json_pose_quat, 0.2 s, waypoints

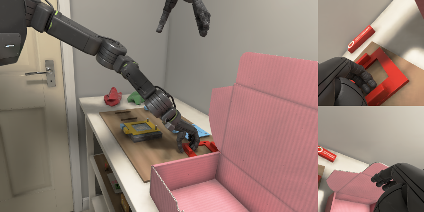R 575 7 1271, 0 0 -100, 100 0 0, 81, tips 13 -10 103, 18 89 104, 3 90 105, -11 90 102, -24 88 86. L 644 145 888, 10 4 -99, -93 -36 -11, 31, tips 13 -18 105, 18 -62 105, 3 -61 105, -11 -62 103, -23 -64 92. Base. Camera 549 -515 1262, -2 95 -33, 100 5 7
{"right": {"position": [0.575, 0.007, 1.271], "rotation": [0.000, -0.707, -0.707, 0.001], "gripper": 0.081, "thumb": [0.013, -0.010, 0.103], "index": [0.018, 0.089, 0.104], "middle": [0.003, 0.090, 0.105], "ring": [-0.011, 0.090, 0.102], "little": [-0.024, 0.088, 0.086]}, "left": {"position": [0.644, 0.145, 0.888], "rotation": [0.044, -0.823, 0.565, -0.029], "gripper": 0.031, "thumb": [0.013, -0.018, 0.105], "index": [0.018, -0.062, 0.105], "middle": [0.003, -0.061, 0.105], "ring": [-0.011, -0.062, 0.103], "little": [-0.023, -0.064, 0.092]}, "base": [0.000, 0.000, 0.000]}

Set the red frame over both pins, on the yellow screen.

{"left": {"gripper": 0.028, "thumb": [0.013, -0.020, 0.105], "index": [0.018, -0.059, 0.105], "middle": [0.003, -0.059, 0.105], "ring": [-0.011, -0.063, 0.103]}}
